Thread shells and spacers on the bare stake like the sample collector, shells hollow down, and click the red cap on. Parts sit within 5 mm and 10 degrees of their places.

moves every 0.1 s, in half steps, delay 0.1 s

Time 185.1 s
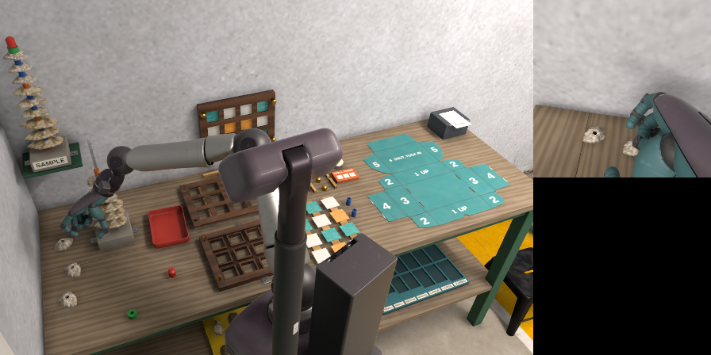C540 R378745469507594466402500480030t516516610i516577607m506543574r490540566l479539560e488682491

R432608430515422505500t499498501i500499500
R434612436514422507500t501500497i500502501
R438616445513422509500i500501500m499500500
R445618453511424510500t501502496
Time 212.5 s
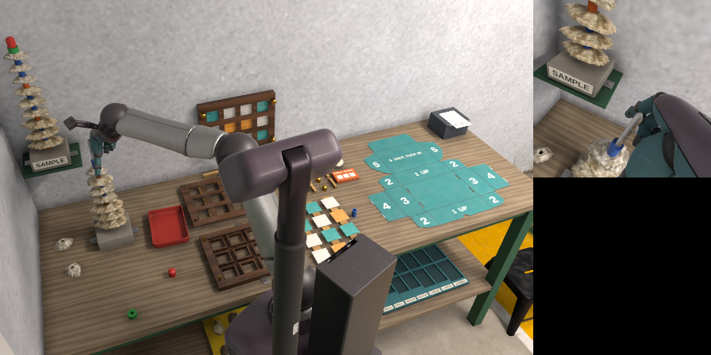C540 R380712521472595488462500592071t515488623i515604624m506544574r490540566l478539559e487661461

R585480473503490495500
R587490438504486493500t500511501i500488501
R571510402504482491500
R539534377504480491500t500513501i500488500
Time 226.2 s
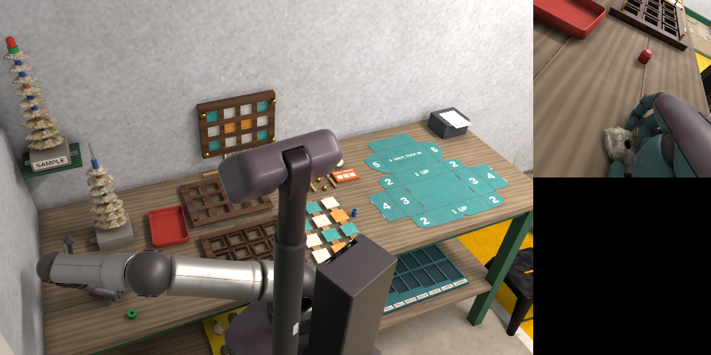C540 R388791465490598519597505524026t516518607i517574606m506544569r491540563l479539557e440704413

Rm500500497r499500497l500500498
Rm500500497r499500497l500500498
hold
Rm500500497r500501497l500501498
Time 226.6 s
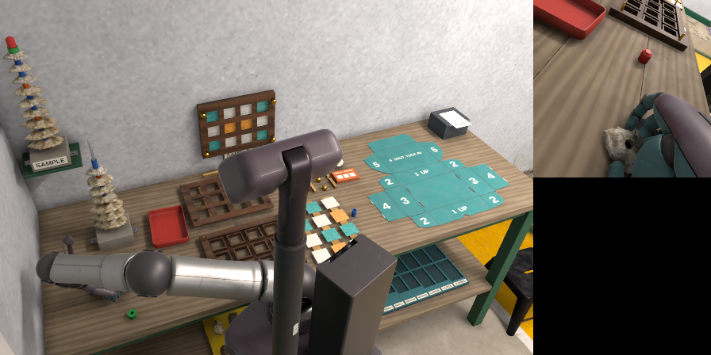C540 R388791465490598519597505524026t517519607i517574606m506544565r490540559l479540554e440704413

hold
hold
R500484500503494495500m500501499r500501499l500501499
R500460500503488490500
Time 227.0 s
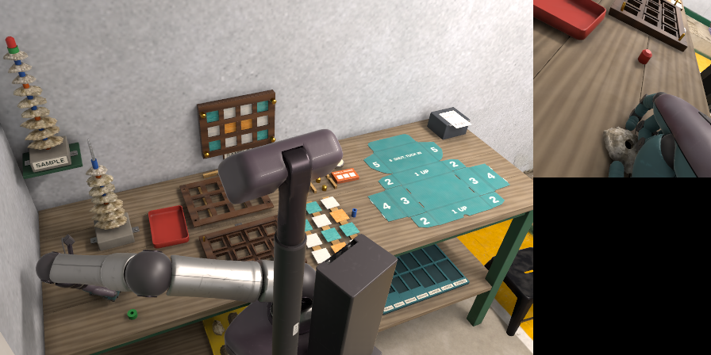C540 R388791465490598519597505525026t516519607i516574607m506544563r490541557l478541552e440704413

R497424501504470491500
R496390504504454496500i502489496r500502499l500500499
R494370508504442500500
R493362514504436500500
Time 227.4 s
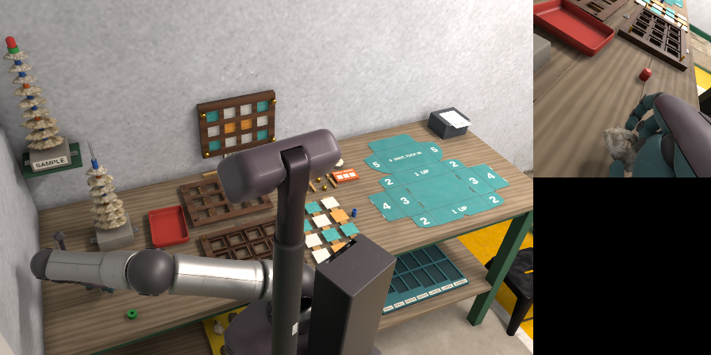C540 R387778466490598519590501543026t516519607i517575608m506545562r490543556l478542551e445696409

R490360520504432500500
R490360524504430502500
R489360530504430502500
R491360536502430501500
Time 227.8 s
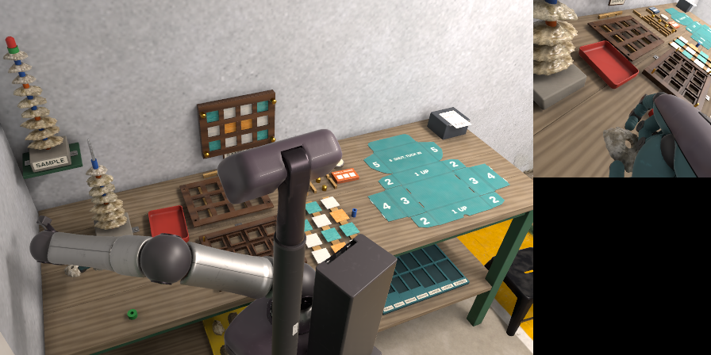C540 R385757469483597515569501572026t516519607i517575608m506545562r490543556l478542551e455681407

R490362542502430501500
R490364547501430503500
R490366551503430504500
R492368556503432504500
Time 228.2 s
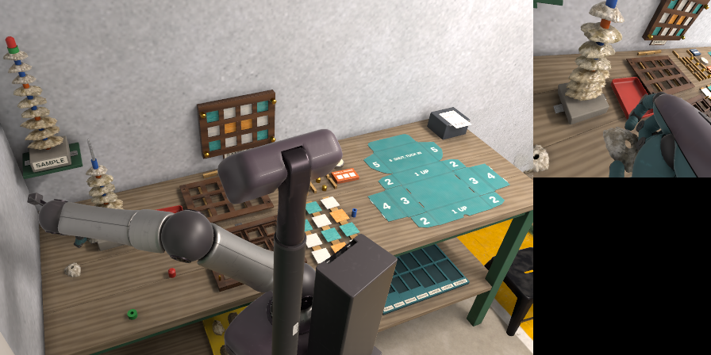C540 R383736475478597508538501593026t516519607i517575608m506545562r490543556l478542551e467669411

R491370563503432504500
R491372567503432504500
R491374572500430504500
R491376576500430504500
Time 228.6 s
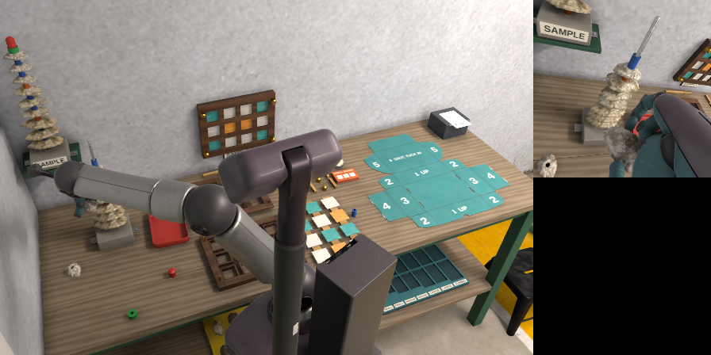C540 R381717485475597500502501600026t516519607i517575608m506545562r490543556l478542551e477660421

R492380583500430504500
R491384589500430504500
R492392597500430504500
R491400603500430504500
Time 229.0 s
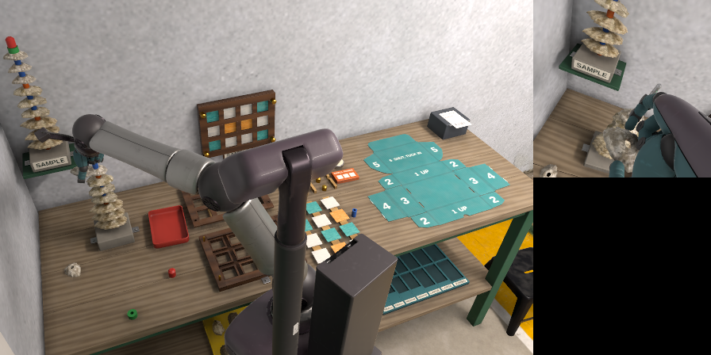C540 R379699498475596490466501594026t516519607i517575608m506545562r490543556l478542551e480658434

R491422612500430504500
R493446617500432504500
R497486601500440504500
R501520579500450504500
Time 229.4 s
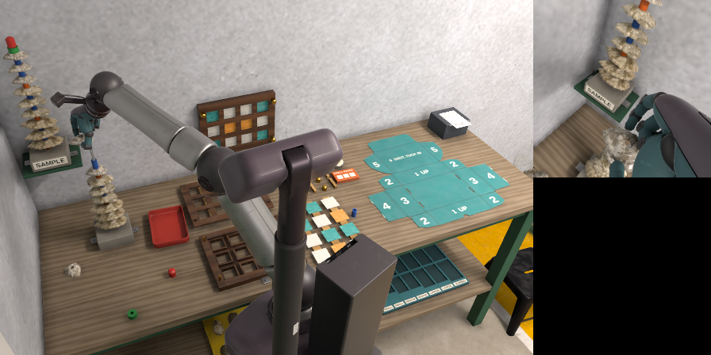C540 R377689514479596481435501576026t516519607i517575608m506545562r490543556l478542551e476664452

R505540545501464503500
R505542522501478503500
R503530508
hold
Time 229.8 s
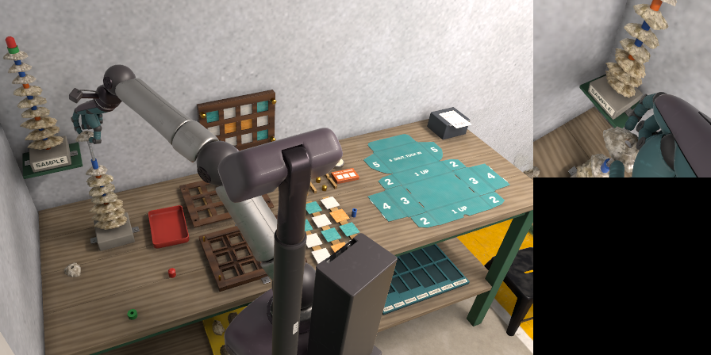C540 R377695520481596478424500565026t516519607i517575608m506545562r490543556l478542551e476666459

hold
hold
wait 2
R505498498
R506498496
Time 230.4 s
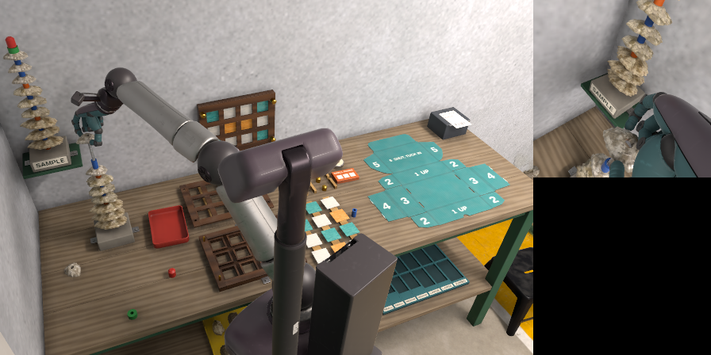C540 R377696520481596478424500565026t516519607i517575608m506545562r490543556l478542551e476666459

R507500495
R506504496
R505508498
R503508499
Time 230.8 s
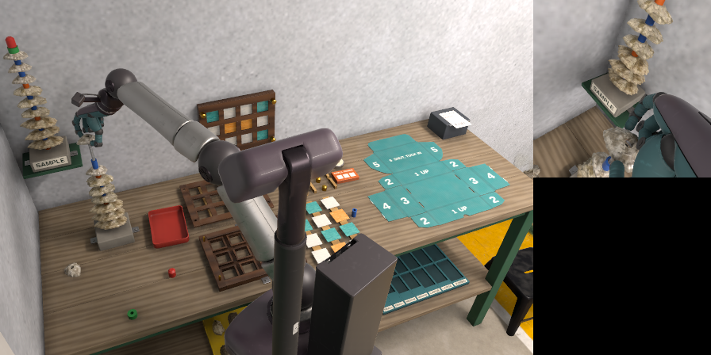C540 R377697519481596478424500565026t516519607i517575608m506545562r490543556l478542551e477665459

R503508499
R503510499
hold
hold
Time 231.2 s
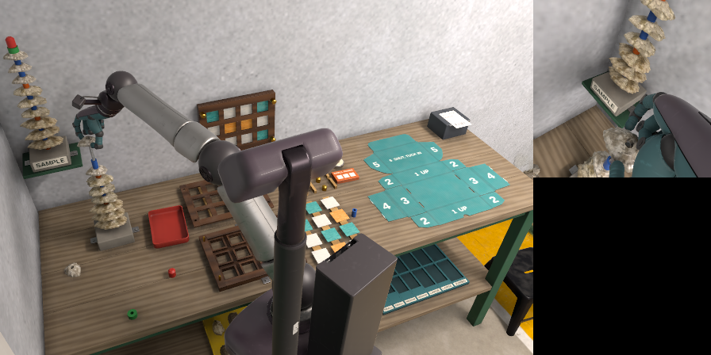C540 R377699519481596478424500565026t516519607i517575608m506545562r490543556l478542551e477665458

R504500500
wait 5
R504498500
hold
hold
R504532500
R504566500
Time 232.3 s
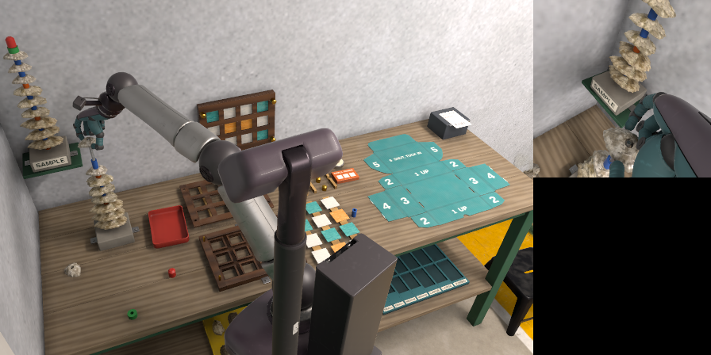C540 R377699519481596478424500565026t516519607i517575608m506545562r490543556l478542551e477665458

R504586500
R503582499
R503562499
R504542500
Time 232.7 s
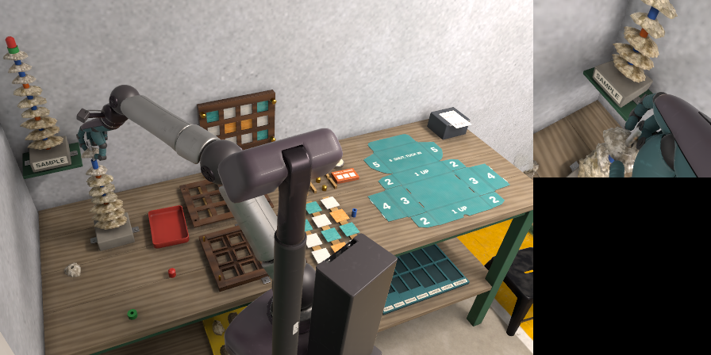C540 R377711519481596478424500565026t516519607i517575608m506545562r490543556l478542551e478664458

R504522500
hold
hold
hold
